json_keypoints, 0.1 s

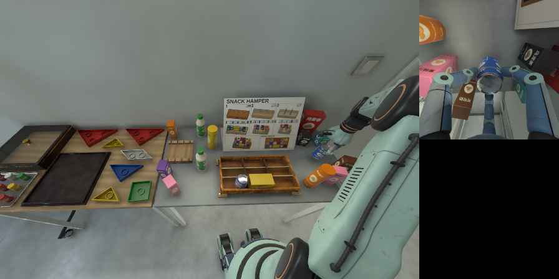R 370 -431 910, 1 -1 -100, 78 -63 1, 46, tips 0 -30 146, 28 16 146, -27 15 146. Base. Camera 49 199 1490, 62 -9 -78, -14 -99 0
{"arm": {"points": [368.9, -429.9, 1030.3, 344.0, -410.5, 910.0, 395.2, -452.1, 910.7], "thumb": [0.0, -30.2, 146.1], "index": [27.5, 16.2, 146.2], "middle": [-26.7, 15.5, 146.0]}, "base": [0.0, 0.0, 0.000]}

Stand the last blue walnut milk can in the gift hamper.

{"arm": {"points": [350.4, -380.9, 1047.3, 330.1, -366.2, 927.2, 370.0, -398.0, 927.4], "thumb": [0.0, -17.3, 141.5], "index": [11.3, 6.4, 139.5], "middle": [-11.3, 6.9, 139.5]}, "base": [-0.2, -0.1, 0.000]}
